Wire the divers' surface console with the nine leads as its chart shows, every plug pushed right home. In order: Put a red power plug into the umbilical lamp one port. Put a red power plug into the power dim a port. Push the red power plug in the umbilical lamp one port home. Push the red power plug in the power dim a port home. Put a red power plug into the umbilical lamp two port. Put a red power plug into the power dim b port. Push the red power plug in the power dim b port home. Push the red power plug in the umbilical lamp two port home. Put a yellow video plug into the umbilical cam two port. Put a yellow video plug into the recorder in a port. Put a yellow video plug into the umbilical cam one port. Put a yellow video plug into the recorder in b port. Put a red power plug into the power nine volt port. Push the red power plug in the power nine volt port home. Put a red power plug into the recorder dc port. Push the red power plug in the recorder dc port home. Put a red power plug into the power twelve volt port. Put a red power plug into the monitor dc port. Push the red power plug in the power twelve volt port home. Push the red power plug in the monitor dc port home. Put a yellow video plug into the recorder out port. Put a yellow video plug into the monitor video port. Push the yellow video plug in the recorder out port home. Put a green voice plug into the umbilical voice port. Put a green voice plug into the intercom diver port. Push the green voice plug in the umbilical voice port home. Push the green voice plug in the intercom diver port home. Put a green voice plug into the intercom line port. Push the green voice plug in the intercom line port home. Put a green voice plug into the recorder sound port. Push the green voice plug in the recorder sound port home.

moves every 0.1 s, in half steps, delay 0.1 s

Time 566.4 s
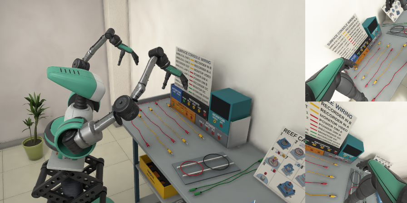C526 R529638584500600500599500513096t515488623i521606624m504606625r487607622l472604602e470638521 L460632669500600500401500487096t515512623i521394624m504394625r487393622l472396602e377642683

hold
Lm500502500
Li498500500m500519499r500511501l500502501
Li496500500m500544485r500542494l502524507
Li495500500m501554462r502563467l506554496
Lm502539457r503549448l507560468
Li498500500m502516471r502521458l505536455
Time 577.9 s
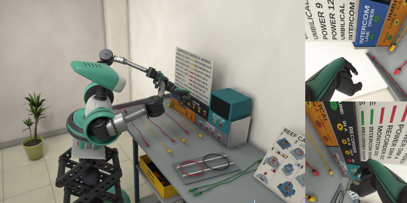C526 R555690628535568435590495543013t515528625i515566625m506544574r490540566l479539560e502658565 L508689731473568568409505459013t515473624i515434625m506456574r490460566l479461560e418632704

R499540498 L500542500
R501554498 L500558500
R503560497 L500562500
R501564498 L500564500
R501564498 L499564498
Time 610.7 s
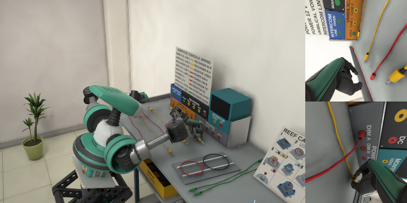C526 R572733599527568432593499536002t515535624i516559625m506545563r490543556l478542551e532682539 L477721703469568567411505454012t515473625i515433626m507457574r490460566l479461559e389693683

R495514483t502508497i501491497
R497510490500502500500t502507498i501492497
hold
Rt501509497i501491497
Rt501508498i501492498
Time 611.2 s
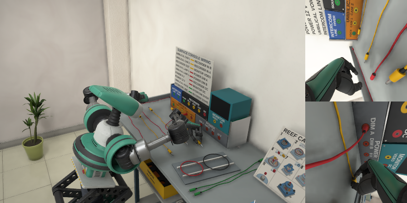C526 R571735597526568432594500535003t515534624i516559625m506545563r490543556l478542551e533682538 L477721703469568567412505454012t515473625i515433626m507457574r490460566l479461559e389693683

Rt501506498i501494498
Rt500502500i500498500
Rt500499500i500501500
Rt500499500i500501500
Rt500498500i500502500
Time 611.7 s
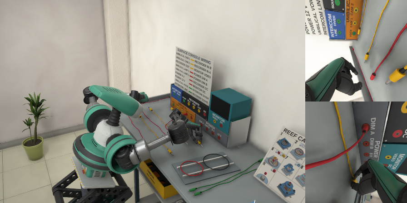C526 R571735597526568432594500535005t515532624i516560625m506545563r490543556l478542551e533682538 L477721703469568567411505454012t515473625i515433626m507457574r490460566l479461559e389693683

Rt500498500i500503500
Rt501496500i500505500
Ri500505500
Ri500505500
hold
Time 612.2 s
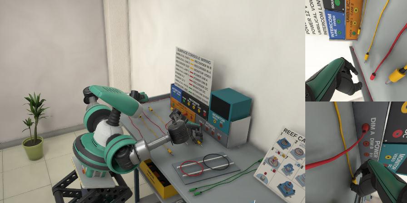C526 R571735597526568432594500535012t515529624i516565625m506545563r490543556l478542551e533682538 L477721703469568567411505454012t515473625i515433626m507457574r490460566l479461559e389693683

hold
hold
R500498500t501499500 L502500501
R500478500500498500500 L508500508
R500454500i500499500 L516498512
R498430499501496498500m500499504r500499504l501498502e489464491 L511498509
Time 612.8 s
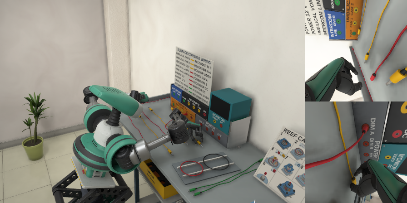C526 R571732597526568432593500536013t516528624i516567625m506545563r490543556l478542551e533680537 L479721704469568567412505454012t515473625i515433626m507457574r490460566l479461559e390690683

R494418500501496498500t499499500m500498507l501498503e484454488
R478414502501494498500m500498505r500498506l500498506e474440491
R458420506499494498500i499500500m500498504r500500504e471442494 L498500501500498500500
R432436509499494498500m500499503r500501503e465442502
R413454510501494498500m500500502r500500502l501500502e466450505
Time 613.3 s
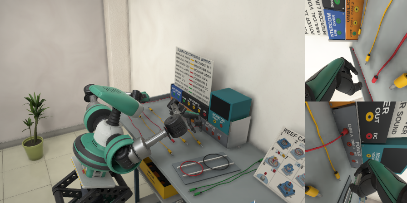C526 R565712598531568434591498541012t515527624i515566625m506542570r490541563l478539557e526666535 L479721705468568566412505453012t515473625i515433626m507457574r490460566l479461559e391689682

R406464512501496498500m500500502e469462509
R402468513500496500500r500499501l501500502e473472516
R400476514500496500500m500501502r500499501l500500501
R404482513501494498500r500499501
R424512509r500499501e479488522
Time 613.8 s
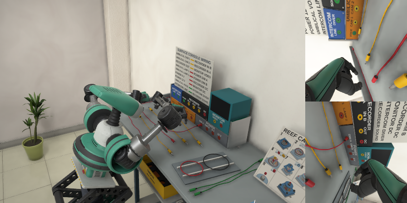C526 R540703601536568436589495545012t515527624i515567625m506542572r490541565l479539559e519659539 L479721705468568566412505453012t515473625i515433626m507457574r490460566l479461559e391689682

R448540506500498500500m500501501r500500501e477488523
R474560503m500501501e489498520 L500498500
R492562502m500501501e503512518 L498498499500498500500
R498558501e511520516 L490498493
R499548498e510518512 L484500486
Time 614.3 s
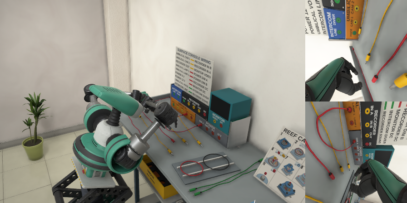C526 R531715602537568437588495547013t515527624i515567625m506543574r490540566l479539559e517659544 L479721705468568566412505452012t515473625i515433626m507457574r490460566l479461559e390690682

R500528500 L488500489
L495498495
R500500500
hold
R500502500t500502500i500499500 L500502500t500499500i500501500
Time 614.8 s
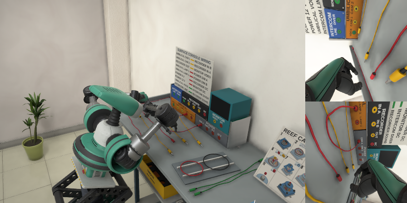C526 R530720602537568437588495546013t515527624i515567625m506544574r490540566l479539559e518661545 L477721703468568566412505452012t515473625i515433626m507457574r490460566l479461559e389692683

R500516500t500503500i500498500 L500518500t500494499i500505499m500500499r500500499
R500532500t501508498i501492498m500500498r500500498l500500498 L500536500t500499500i500502500m500499500r500499500
R498546501t501500500i500499500m500500501r499500500l501500500 L500548500r500500501
R498552501t500505499i501495499m500500499r500500499l500500499 L500554500r500500501
R499546498t499497501i499502501m500500501r500500501l500500501 L500548500
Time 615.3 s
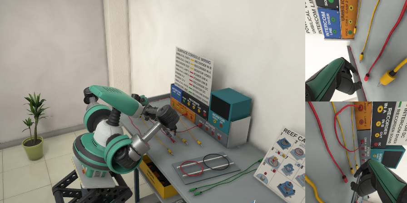C526 R530729602537568437588495546006t516532623i516563624m506543573r490540565l479539559e520665548 L477730703467568566412505452010t515471625i515436626m507456574r490460566l479461559e389695683

R499536498t500503500i500497500 L499540498
R500528500t499496501i499503501e499508511 L499528498
R500520500t500497501 L499520498
hold
Rt503496501 L501512502t504500500
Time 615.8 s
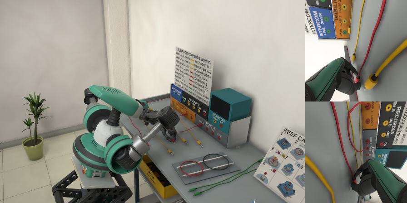C526 R530735602537568437588495546007t513532624i515564625m506544574r490540566l478539559e520667550 L477736703468567567412506452010t512470624i515435626m507456574r490460566l479461559e390696683

Rt503495501 Lt505501500
Rt504495501
Rt504494501 Lt506501501
Rt505495501i500502500 L499508502t507500501
Rt504500501i500498500 L499504502t505498501i500503500
R500506500t503503501i500496501 Lt504495500i501506500
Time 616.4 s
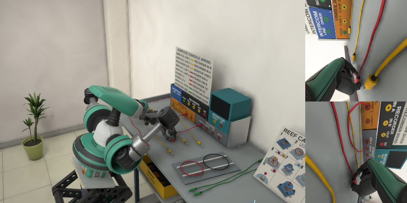C526 R530735602537568437588495546008t512530624i515564625m506544574r490540566l478539559e520667550 L477736703468567567412505452010t512470624i515435626m507456574r490460566l479461559e390696683

Lt503494500
Rt503505500i501493500 Lt503493500i501507500
Rt502506500i501491499 Li501508499
Rt502506500i501490499 L500506500498500501500t502494500i501509499
Rt502501500 Lt502496499i501508498
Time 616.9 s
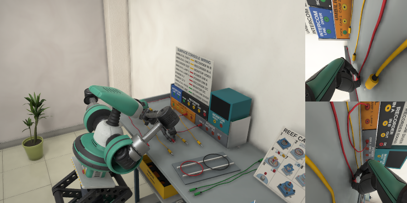C526 R530735602538568437588494546002t513535625i515560627m506544574r490540566l478539559e520667550 L477735703468567567412506452002t513465625i515439627m507456574r490460566l479461559e390696683

R501508498t503507497i502489496 Lt503489496i502514495m500500498r500500498l500500499
Rt504513495i503483493m500500497r500500497l501500497 Lt504484494i504520492m500500497r500500497l501500497
Rt504519493i504478491 Lt504482493i504521491m500500497r500500497
Rt503517494m500500497r500500497 Lt503483494i504521492m500500497r500500497l501499497
Rt503516495m500500497r500500497l501501497 Lm500500497r500500497
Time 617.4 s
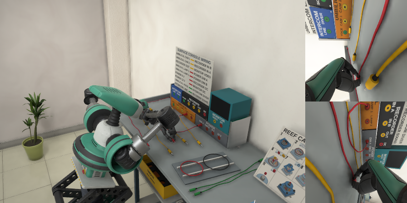C526 R530735602538568437588494546000t514537624i515559627m507544571r490540563l479539557e520667550 L477735703468567567412506452000t514463624i516440626m507456570r490460563l479460556e390697683

Rm500500497 Lt503484494m500500497r500500497l500500498
Rm500500497r500500497l500500498 L500508500m500500497r500500497l500500498
Rm500500497r500501497l500500498
R499506498 L502506501i503522491m500500497r500499497l500499498
R499496502i504476491m500500497r500501498l500501498 L517496508
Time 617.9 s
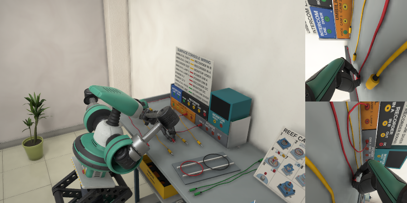C526 R530735602538568437588494546000t514537624i515560627m507544567r490541558l479540553e520667550 L477735703468567567412506452000t514463624i517440626m507456566r490460559l479460553e390696683

R495482505 L531482514t503482493i503522491m500500497l500499498
R493460510501496502500t502517493m500500497r499501498 L531460506498504501500m500499498r500499499
R491444513501490502500t505518493m500501498l500501499 L519440495500510500500t504487496i498515495m500499498l500499499
R490436509498478501500t508513496i494486494r500501499 L507430494500520500500t507492498i494510496r499499499
R490442503498468501500t511506499i493491496r500501499e495466460 L504430499498530501500t509492498r499499499
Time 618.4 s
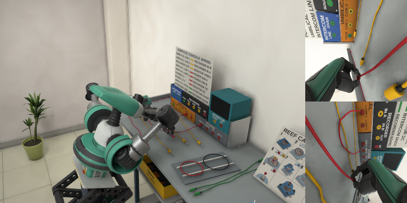C526 R529724605542568440584495554000t508539623i523556627m507545563r490542556l478541551e519662547 L483724704472568568409505459000t511464624i517442626m507455562r490458557l478458551e392688683

R494448502498464501500t511506499e498468451 L505438496498536501500i500511497r500499499
R499450504501464502500i500489496e504476447 L509444489501536502500t504487496i502512496
R505456505499462502500t503511497i501490497e508484446 L513452480502536501500t501485495i502514495
R512458505498462501500 L518460474501538502500t499489497i501510497
R517464510498464501500t499512496 L526468468501538502500
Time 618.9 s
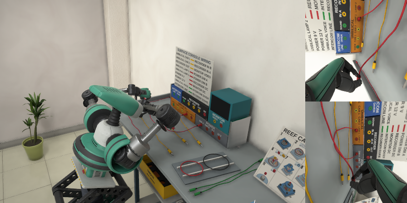C526 R530711607560568457561496579002t518534625i516558626m507545563r490543556l478542551e519656533 L487710700496568573400504491002t516465625i516442626m507455562r490458556l478458551e386701683

R522468519500464500500i502489496e524516454 L534472467501536502500t500488496i502511496
R527470523500464500500e532530460 L541474468500536500500t500487496i502514495
R528474525498464501500t499513496i502487495 L545474469500536500500t501485495i503515494
R528474527498462501500t499515495i502485495 L546474470500536500500t501483494i503517494
R527472528500462500500t500517494i503483494 L546474472501538502500t500481493i503518493
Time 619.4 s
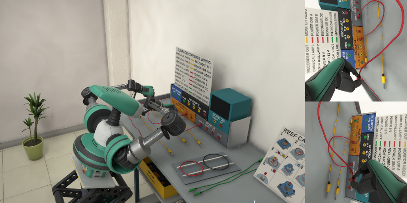C526 R537703614571567478532498595002t516535624i516558626m507545563r490543556l478542551e526662522 L499703692519567571403502524001t516465625i516442626m507455562r490458556l478458551e387692682

R528472527500464500500t500518494i503481493 L549474474501538502500t501480492i503520492
R528472527498464501500t501520493i504479492 L551474473500538500500
R528474527499462502500r500501500 L551474475498538501500
R527472528501462502500e509516474 L551474475500536500500
R528472527500462500500t504519493 L551474475500536500500
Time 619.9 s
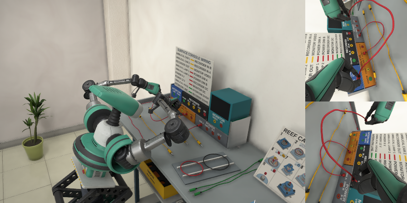C526 R544696622574568502499499600000t511537624i523556626m507545563r490543556l478542551e529666515 L513695685541567561416501555001t515464624i516442626m507455562r490458556l478458551e392678680

R529472529499462498500t508518494i496480491 L551474475500538500500
R529472529500462500500t510518494 L552474479501538502500
R529472529498462501500 L552474479501538502500t501481493i504521492
R529472529498462501500t512517493i497479490 L554474477500538500500
R528472527500464500500 L552474477500536500500
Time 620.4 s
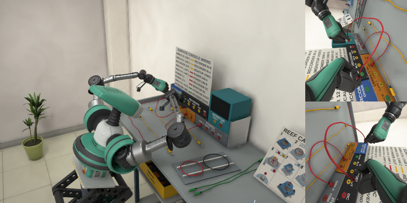C526 R552688631569568526465500594000t510537624i520556626m507545563r490543556l478542551e532672515 L527688678558568544439500580000t514464624i520442626m507455562r490458556l478458551e405671679

R524476525500470500500t513518493i499480491 L544478479500530500500
R518482518500476500500t507521492i503483493 L533482484500524500500
R509490510t501521493 L516490491500514500500t508481494
Rt499518494e498496501 Lt508484495i498516493
R498500501501498498500t498512496i502490496 Lt509489497i497511496r499499500
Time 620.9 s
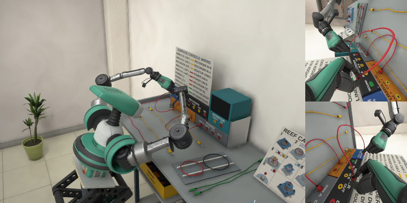C526 R556684635563568537450500586001t521535624i516557626m507545563r490543556l478542551e533675519 L535685674565568534454500589000t510463624i519443626m507455562r490458556l478458551e414669679

Rt496510497i501491497 Lt509491498i498509497
R499502498500500500500
Lt502490497
L500500500t499490497
hold
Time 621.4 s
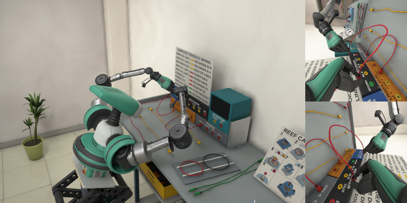C526 R556684635564567538449500586002t517535624i516558626m507545563r490543556l478542551e533675518 L535685674565568534454500589002t517465625i516441626m507455562r489457556l478458551e414670679

L499500502
hold
Rt499510497i502489497 L500500500
Lt499490497
L499500498
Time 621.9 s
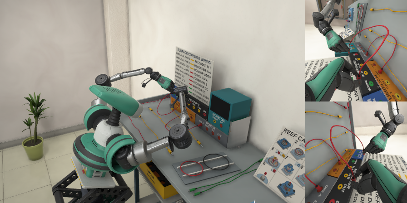C526 R556684635564567538449500586002t516535624i516558627m507545563r490543556l478542551e533675518 L535685675565568534454500589002t516465625i516441626m507455562r489457556l478458551e414670679

hold
B500495500
B500482500
Rt499510497 B500466499
Lt499490496 B500454499
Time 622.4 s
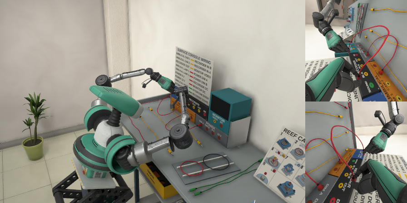C526 R558685631564567537449501586002t515535624i516558627m507545563r490543556l478542551e537675512 L537686670565568533454501589002t515465625i516441626m507455562r489457556l478458551e417670673

B500451499
B500456499
B500470499
B500487500
hold
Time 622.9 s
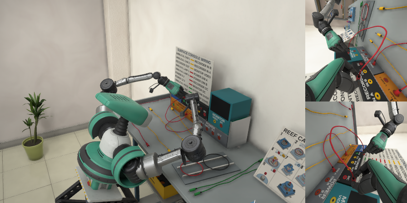C526 R569684611564567538450499586002t514535624i516558627m507545563r490543556l478542551e545675494 L548685650565568534454499589001t513464624i516441626m507455562r489457556l478458551e427670656

hold
hold
hold
hold
hold
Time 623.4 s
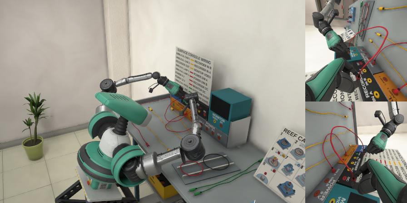C526 R568684612564567537450500586002t514535624i516558627m507545563r490543556l478542551e545675495 L547685651565568533455500589001t513464624i516441626m507455562r489457556l478458551e426670657

hold
hold
hold
hold
R498522501 L499522498
R496546501 L498548501
